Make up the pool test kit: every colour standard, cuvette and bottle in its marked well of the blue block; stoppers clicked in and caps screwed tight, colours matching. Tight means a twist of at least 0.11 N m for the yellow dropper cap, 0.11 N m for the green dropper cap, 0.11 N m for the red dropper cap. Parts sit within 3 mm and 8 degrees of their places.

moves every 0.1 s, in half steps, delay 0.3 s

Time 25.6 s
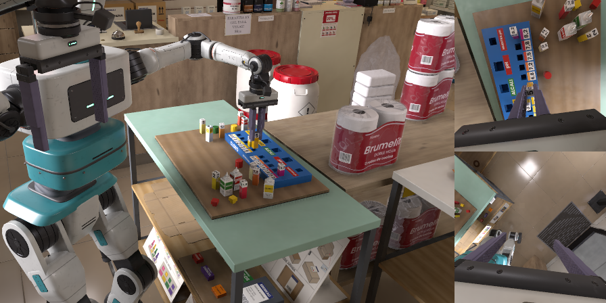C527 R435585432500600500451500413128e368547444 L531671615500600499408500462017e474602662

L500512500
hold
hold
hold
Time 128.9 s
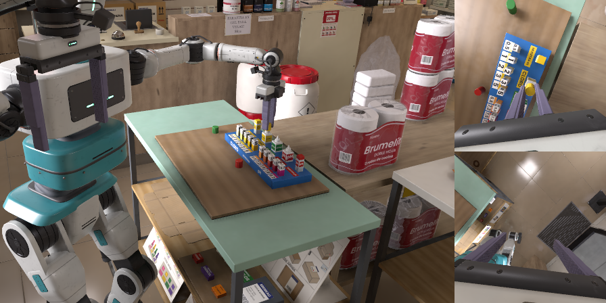C527 R436585431500600500451500413128e368547444 L544673642500600500561500579025e472606663

L500504500500592500500
L500504500500612500500
L500504500500616500500
L500504500500616500500
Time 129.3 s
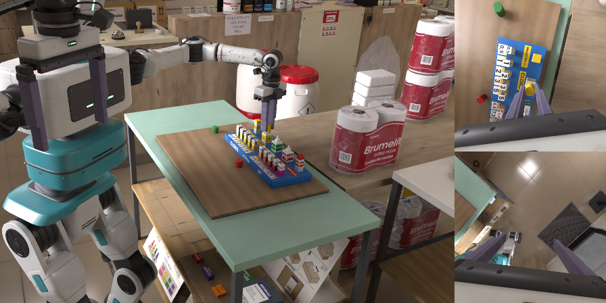C527 R435585431500600500451500413128e368547444 L544674642500600500579500561025e472606663

L500504500500616500500
L500504500500618500500
L500504500500618500500
L500504500500616500500
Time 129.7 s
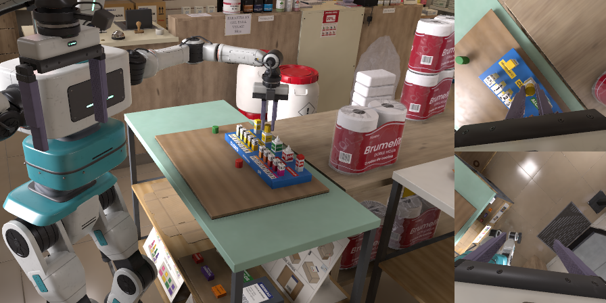C527 R435585431500600500451500413128e368547444 L544674642500600500599500489025e473607663

L500504500500616500500
L500504500500616500500
L500504500500616500500
L500504500500616500500
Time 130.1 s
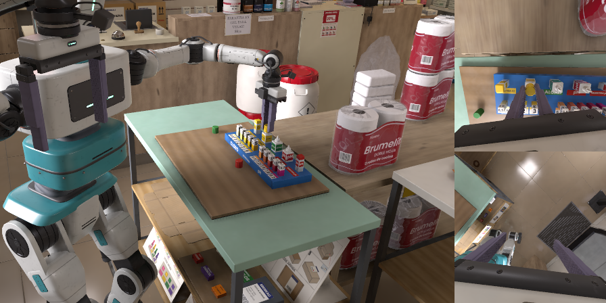C527 R435585431500600500451500413128e368547444 L544674642500600500545500411025e473607663

L500504500500618500500
L500504500500618500500
L500504500499616502500
L500504500499616502500
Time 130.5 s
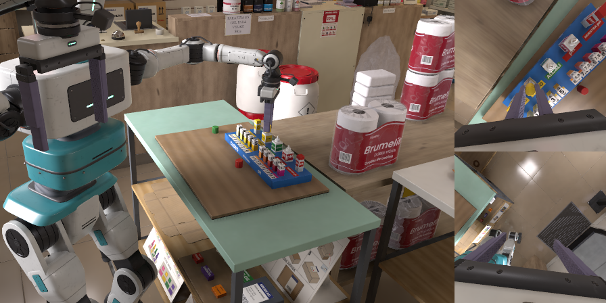C527 R435585431500600500451500413128e368547444 L544674642500600500460500409025e473607663

L500504500500616500500
L500504500498616499500
L500504500500616500500
L500504500500616500500
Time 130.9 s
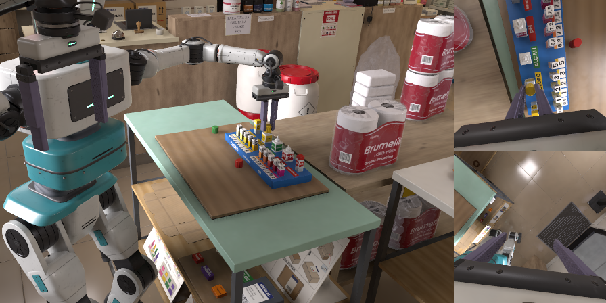C527 R435585431500600500451500413128e368547444 L544674642500600500404500473025e473607663

L500504500500618500500
L500504500500616500500
L500504500500616500500
L500504500500616500500
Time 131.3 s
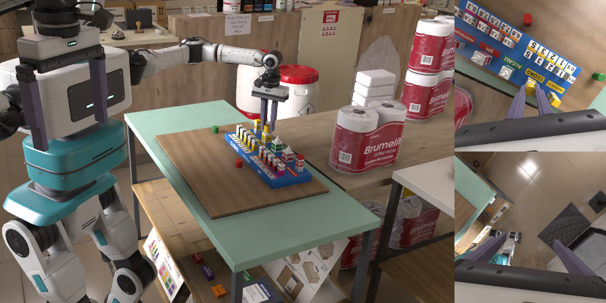C527 R435585431500600500451500413128e368547444 L544674642501600500418501558025e472607663

L500504500500608500510
L500504500500568500500
hold
L500502500500504500500
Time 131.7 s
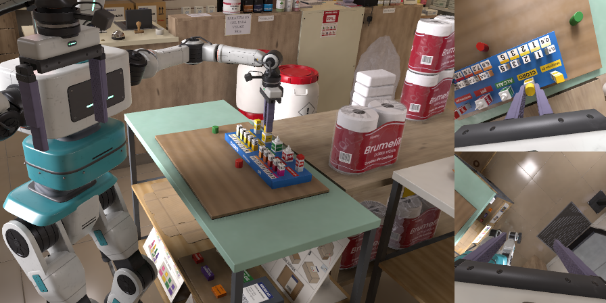C527 R435585431500600500451500413128e368547444 L545674642501600499492501600025e472607663

hold
hold
hold
L500500500500450500500
L500498500502402501500
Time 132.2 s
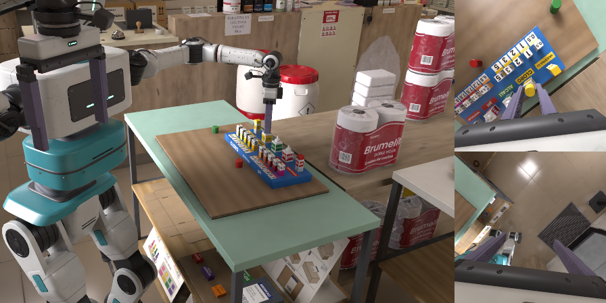C527 R435585431500600500451500413128e368547444 L544675642500600499512501599035e472607663

L500500500501386503500
L500502500499384502500
L500500500500384500500
L500498500500382500500
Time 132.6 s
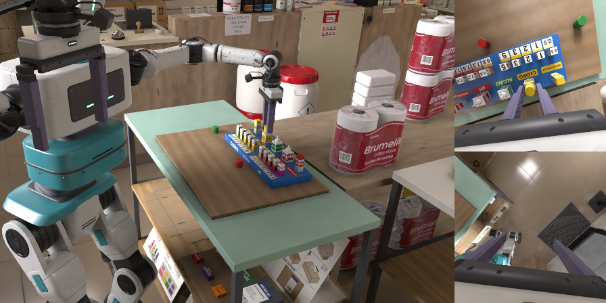C527 R435585431500600500451500413128e368547444 L544675642500600500465500594035e472607663

L500500500500382500500
L500502500500384500500
L500500500500384500500
L500500500500384500500
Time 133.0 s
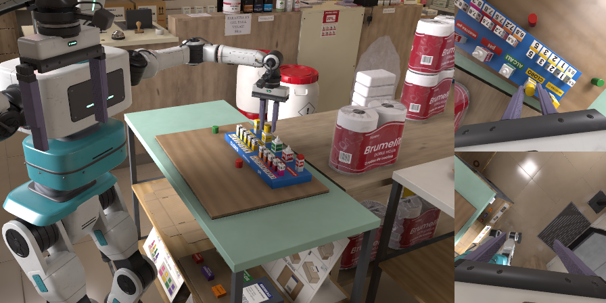C527 R435585431500600500451500413128e368547444 L544675642500600500405500530035e473608663

L500500500500384500500
L501500498500384500500
L500500500502384501500
L500500500502384501500
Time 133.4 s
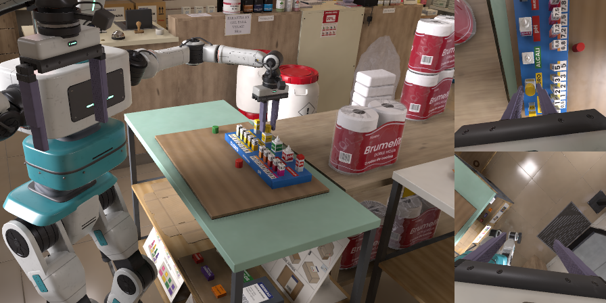C527 R435585431500600500451500413128e368547444 L544675642500600499417499445035e473608663

L500500500500384500500
L500500500500384500500
L500500500500384500500
L500500500500384500500
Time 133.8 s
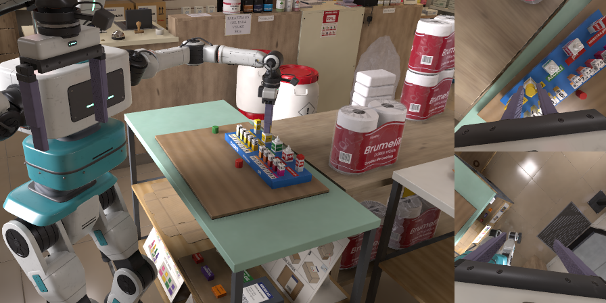C527 R435585431500600500451500413128e368547444 L544675642499600500491500400035e473608663

L500500500502384501500
L500500500502384501500
L500500500500384500500
L500500500500384500500
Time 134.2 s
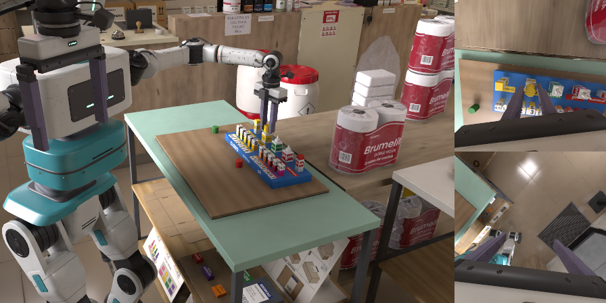C527 R435585431500600500451500413128e368547444 L544675642500600499572500430035e472608663

L500500500500384500500
L500500500500384500500
L500500500500384500500
L500500500499392502487
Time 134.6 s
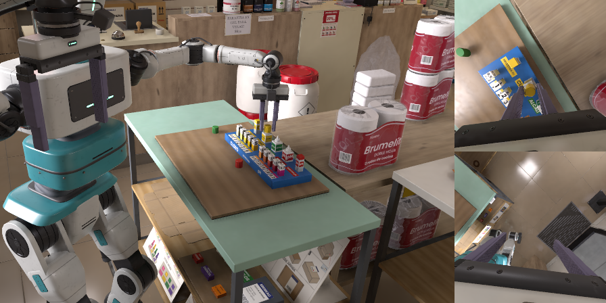C527 R435585431500600500451500413128e368547444 L544675642500600500599500512035e472608663

L500500500499432502500
hold
hold
L500500500500500500500
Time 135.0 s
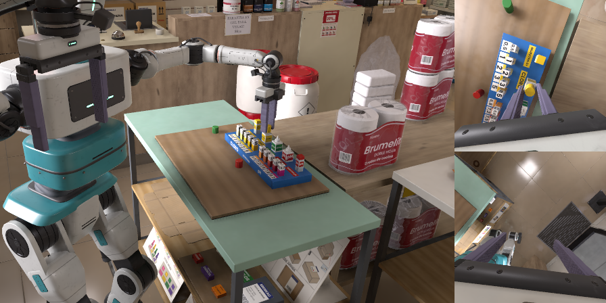C527 R435585431500600500451500413128e368547444 L544675642500600499559501581035e472608663

hold
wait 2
L500500500500550500500
L500500500500600500500
L500500500500614500500
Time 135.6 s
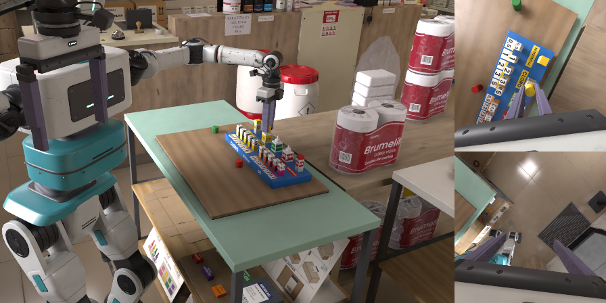C527 R435585431500600500451500413128e368547444 L544675642500600499556501583025e472608663

L500500500500616500500
L500500500500616500500
L500500500498616499500
L500500500498616499500
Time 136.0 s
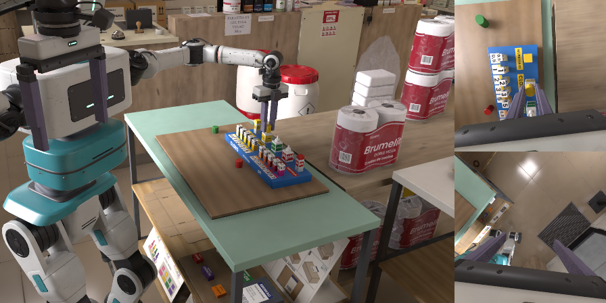C527 R436585431500600500451500413128e368547444 L544675642500600500593501538025e473608663

L500500500500616500500
L501500498500616500500
L500500500498616499500
L500500500498618499500
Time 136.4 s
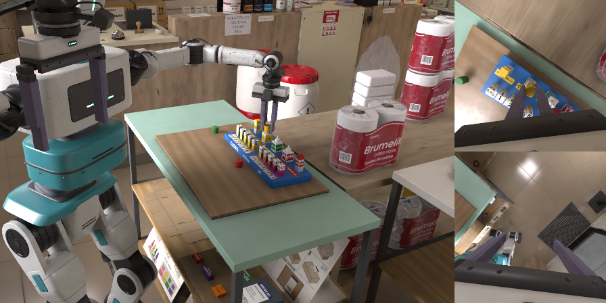C527 R435585431500600500451500413128e368547444 L544675642500600500587500451025e473608663

L500500500498618499500
L500500500500616500500
L500500500500616500500
L500500500500616500500
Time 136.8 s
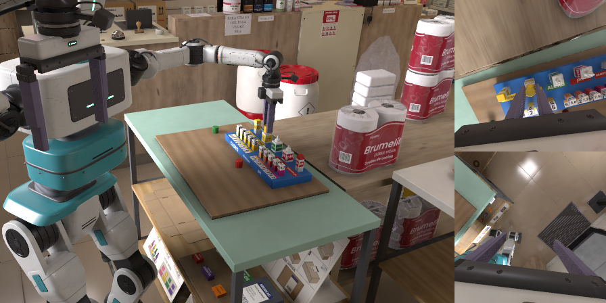C527 R435585431500600500451500413128e368547444 L545675642500600500517500401025e473609663

L500500500498616499500
L500500500498616499500
L500500500500616500500
L500500500500616500500
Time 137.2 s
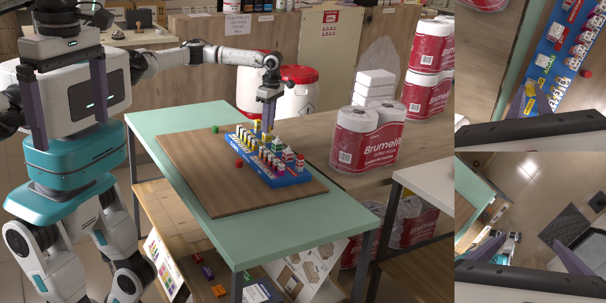C527 R435585431500600500451500413128e368547444 L545675642500600500434500425025e473609663

L500500500500616500500
L500500500500616500500
L500500500500618500500
L500500500500618500500
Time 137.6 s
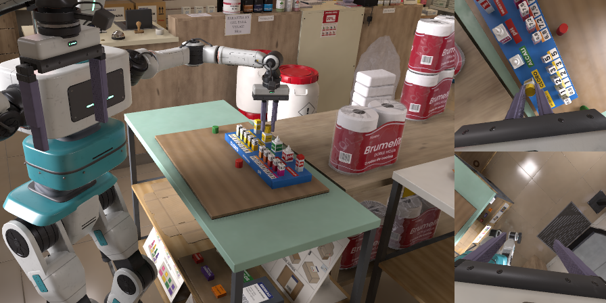C527 R435585431500600500451500413128e368547444 L545675642500600500400500505025e472609663

L500500500500616500500
L500500500500616500500
L500500500500608500510
L500500500500566500509
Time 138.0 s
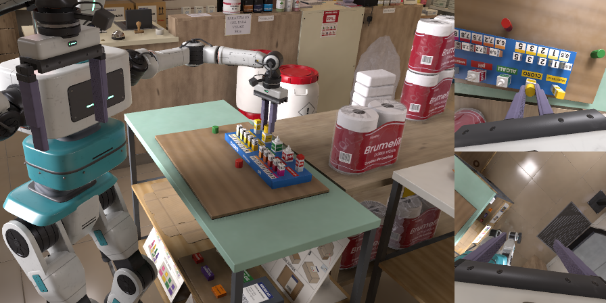C527 R435585431500600500451500413128e368547444 L544675642500600500442500581025e473609663

L500500500500522500500
hold
hold
hold
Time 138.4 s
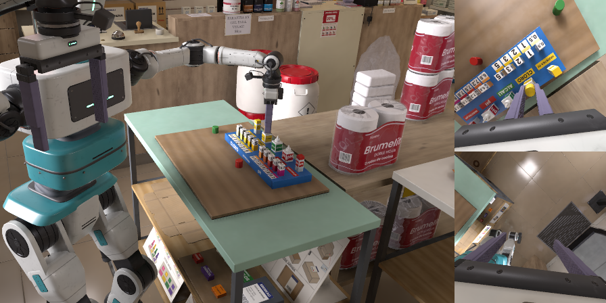C527 R435585431500600500451500413128e368547444 L544675642500600500510500599025e473609663

L500500500500450500500
L500500500500402500500
L500500500500386500500
L500500500500384500500
L500500500500382500500
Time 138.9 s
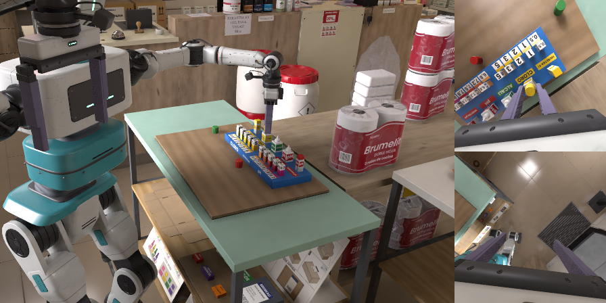C527 R435585431500600500451500413128e368547444 L544675642500600500506500600034e473609663

L500500500500382500500
L500500500500384500500
L500500500500384500500
L500500500500384500500
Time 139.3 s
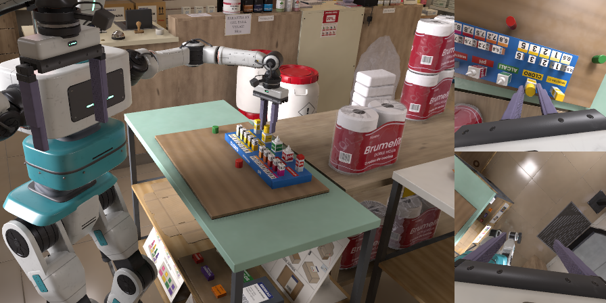C527 R435585431500600500451500413128e368547444 L544675642500600500420500560034e473609663

L500500500500384500500
L500500500500384500500
L500500500500384500500
L500500500500384500500
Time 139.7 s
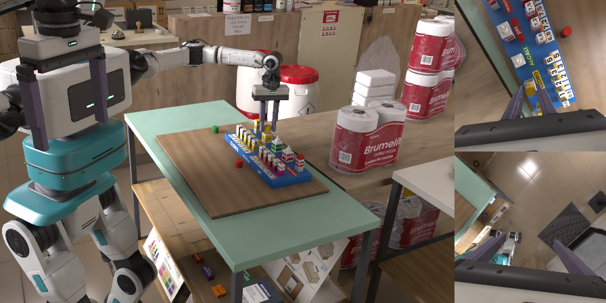C527 R435585431500600500451500413128e368547444 L544675642500600500401500486034e472609663

L500500500500384500500
L500500500500384500500
L500500500500384500500
L500500500500384500500
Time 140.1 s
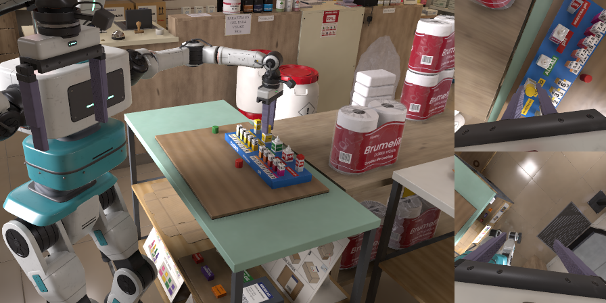C527 R435585431500600500451500413128e368547444 L544675642500600500458500409034e472609663

L500500500500384500500
L500500500499384502500
L500500500499384502500
L500500500502384501500
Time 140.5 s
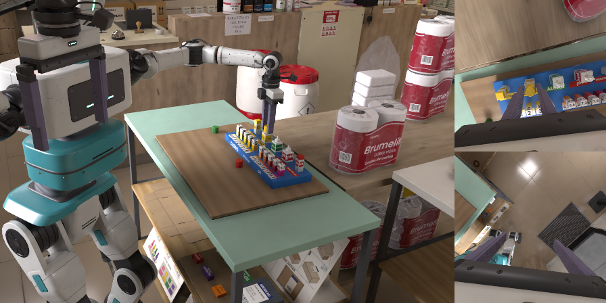C527 R435585431500600500451500413128e368547444 L544675642500600500545499411034e472609663

L500500500502382501500
L501500498500382500500
L500500500500384500500
L500500500500384500500
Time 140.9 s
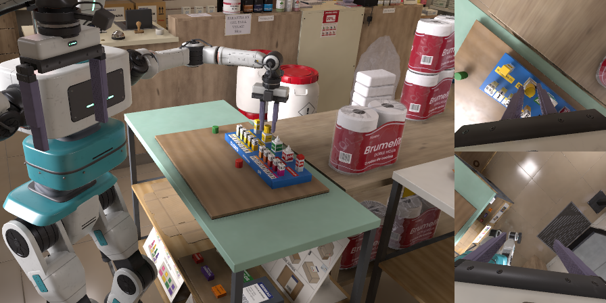C527 R436585431500600500451500413128e368547444 L544675642500600499595500468034e472609663

L500500500499392502488
L500500500499434502500
L500500500500478500500
hold
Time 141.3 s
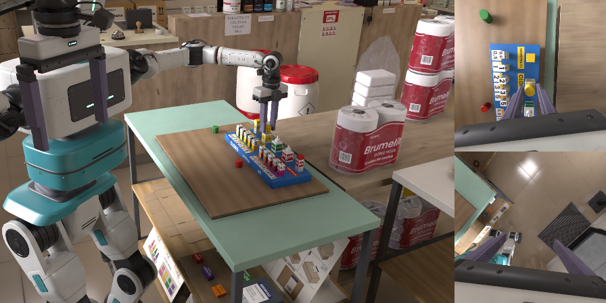C527 R435585431500600500451500413128e368547444 L545675642500600500577500563034e472609663

hold
hold
hold
L500500500500500500496
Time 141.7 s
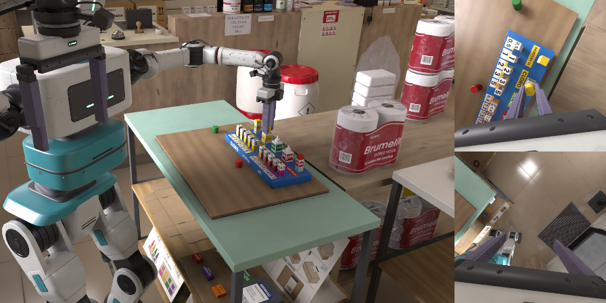C527 R435585431500600500451500413128e368547444 L545675642500600500555500583025e473610663

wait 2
L500500500500550500500
L500500500500600500500
L500500500500614500500
L500500500500616500500
L500500500500616500500
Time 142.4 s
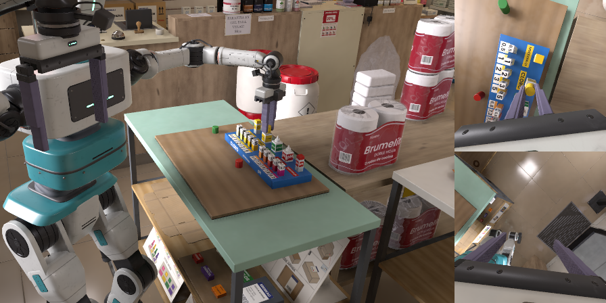C527 R435585431500600500451500413128e368547444 L545675642500600500575500566025e473610663

L500500500500616500500
L500500500501616498500
L500500500499616497500
L500500500498616499500
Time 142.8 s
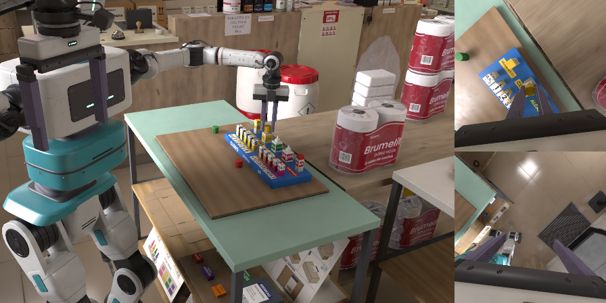C527 R435585431500600500451500413128e368547444 L545675642499600500599501483025e473610663

L502500501500616500500
L502500501500618500500
L502500501498618499500
L500500500499616497500
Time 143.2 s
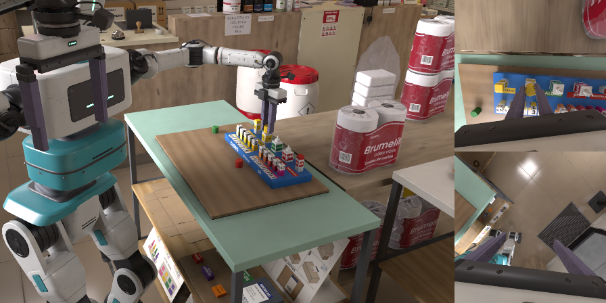C527 R435585431500600500451500413128e368547444 L544675642500600500549500413025e472610663

L500502500499616497500
L501502498500616500500
L501500498500616500500
L501500498500616500500e501492503
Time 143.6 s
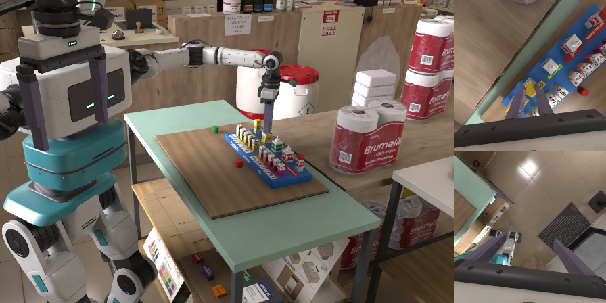C527 R435585431500600500451500413128e368547444 L544675642500600500462500407025e472610663

L501502498498616499500
L500502500498616499500
L500502500500616500500
L500502500500618500500
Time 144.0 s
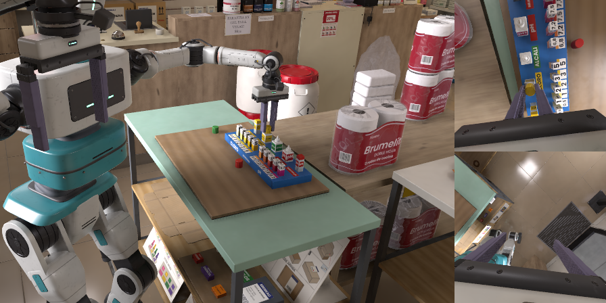C527 R435585432500600500451500413128e367547444 L544676642500600500404500471025e473609663

L500502500500618500500
L500502500500616500500
L500502500500616500500
L500502500500616500500
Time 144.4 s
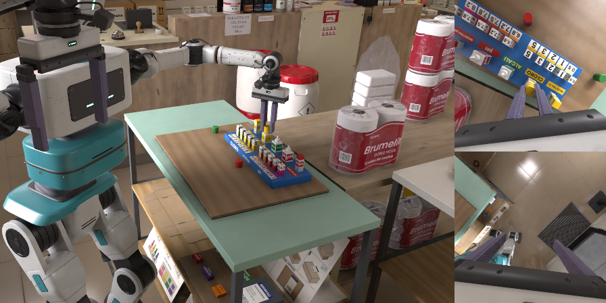C527 R435585431500600500451500413128e367547444 L544676642500600500418500557025e472609663

L500500500500608500510
L500500500500568500509
hold
hold
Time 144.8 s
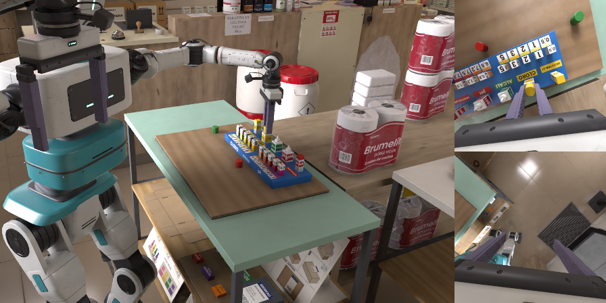C527 R435585431500600500451500413128e367547444 L544676642500600500492500600025e472609663

hold
L500500500500500500500
hold
hold
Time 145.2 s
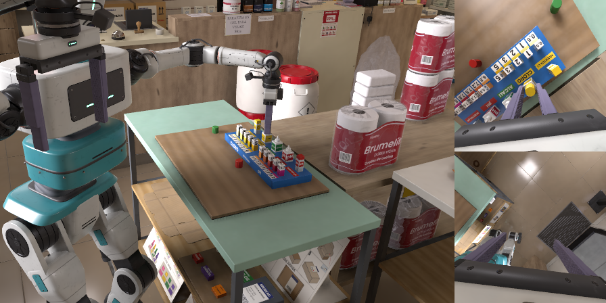C527 R435585431500600500451500413128e367547444 L544676642500600500512500599034e473609663

L500500500500456500500
L500500500500414500500
L500500500500400500500
L500500500500398500500
L500500500500398500500
L500500500500400500500
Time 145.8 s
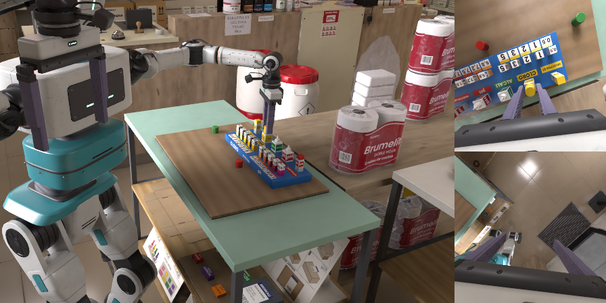C527 R435585431500600500451500413128e367547444 L544676642500600500470500595034e472609663

L502500501500400500500
L502500501500400500500
L500500500500398500500
L498500499500398500500
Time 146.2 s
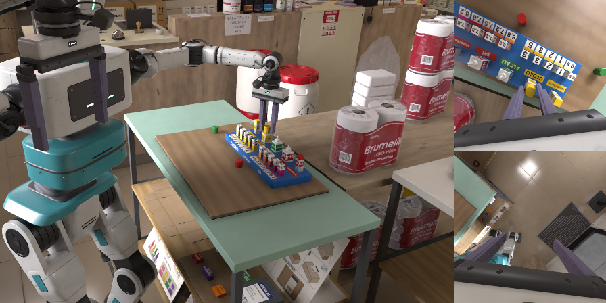C527 R435585431500600500451500413128e367547444 L544676642500600500412500547034e472609663

L500500500500400500500
L500500500500400500500
L500500500500398500500
L500500500500406500483
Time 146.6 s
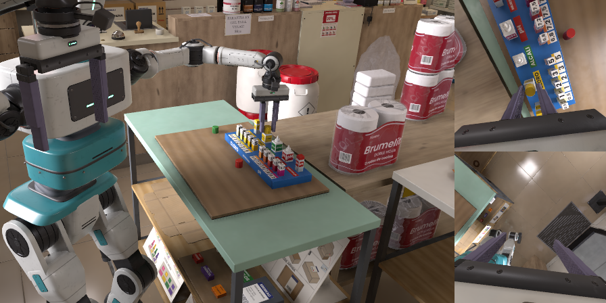C527 R435585431500600500451500413128e367547444 L544676642500600500404500471034e472609663

L500500500500442500500
hold
hold
hold
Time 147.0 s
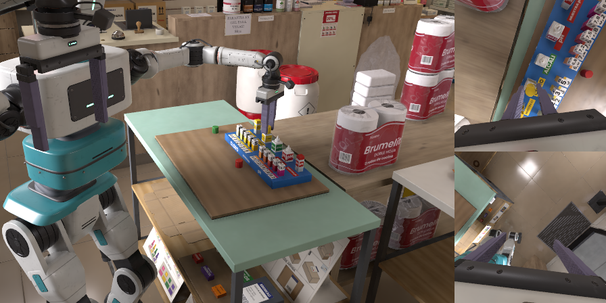C527 R435585431500600500451500413128e367547444 L544676642500600500446500416034e472609663

hold
L500500500500500500491
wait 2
L500500500500544500500
L500500500500588500500
L500500500500600500500
L500502500500600500500
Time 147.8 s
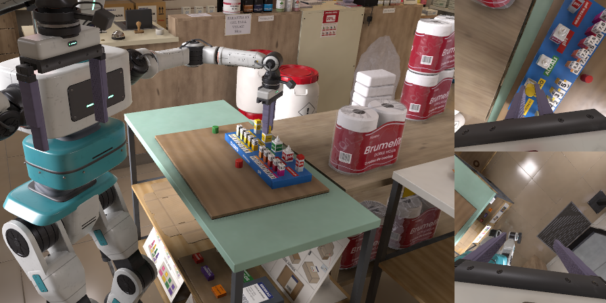C527 R435585431500600500451500413128e367547444 L544676642500600500449500414025e472609663

L500502500499602502500
L500502500499602502500
L500502500500602500500
L500502500500602500500
